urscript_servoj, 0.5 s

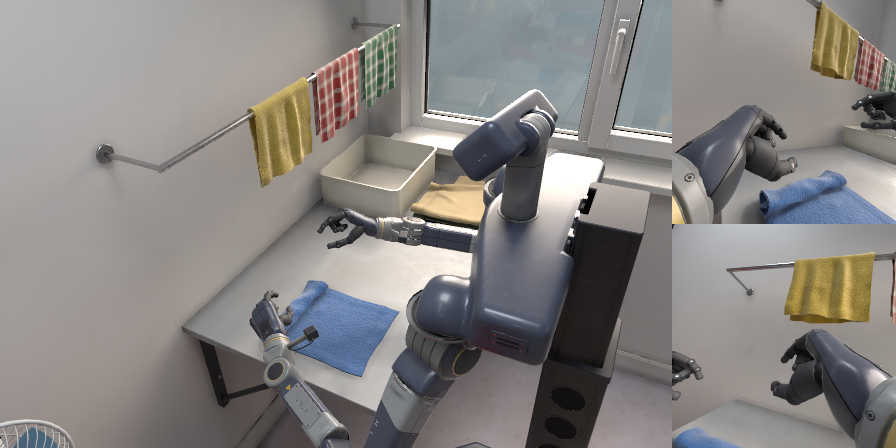R joints 86 38 -96 102 -33 17 97, 539 -157 975, 62 68 -38, 55 -4 83, 19, tips 15 23 124, 15 71 126, 6 43 74, -10 41 66, -21 39 60. L joints 63 42 -94 87 -22 21 106, 552 54 908, 28 -88 -39, -77 3 -64, 20, tips 15 -23 124, 15 -71 125, 6 -43 74, -10 -40 66, -21 -39 59. Torso joints 520. Base. Camera -112 825 1808, 44 -70 -56, -87 -49 -7
servoj([1.5020, 0.6634, -1.6669, 1.7840, -0.5693, 0.2985, 1.6971]) # right
rq_move(203) # right
set_thumb([0.015, 0.023, 0.124]) # right
set_index([0.015, 0.071, 0.126]) # right
set_middle([0.006, 0.043, 0.074]) # right
set_ring([-0.010, 0.041, 0.066]) # right
set_little([-0.021, 0.039, 0.060]) # right
servoj([1.0973, 0.7286, -1.6338, 1.5137, -0.3853, 0.3636, 1.8433]) # left
rq_move(203) # left
set_thumb([0.015, -0.023, 0.124]) # left
set_index([0.015, -0.071, 0.125]) # left
set_middle([0.006, -0.043, 0.074]) # left
set_ring([-0.010, -0.040, 0.066]) # left
set_little([-0.021, -0.039, 0.059]) # left
set_torso([0.520])
set_base([0.000, 0.000, 0.0000])

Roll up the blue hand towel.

servoj([1.1512, 1.2554, -1.9083, 1.7551, 0.0351, -0.2700, 1.8433]) # right
rq_move(204) # right
set_index([0.015, 0.071, 0.125]) # right
servoj([0.8344, 1.2770, -1.9425, 1.6406, -0.0432, -0.3094, 2.1576]) # left
set_thumb([0.015, -0.022, 0.124]) # left
set_index([0.014, -0.072, 0.125]) # left
set_ring([-0.010, -0.041, 0.066]) # left
set_base([0.000, 0.000, -0.0001])
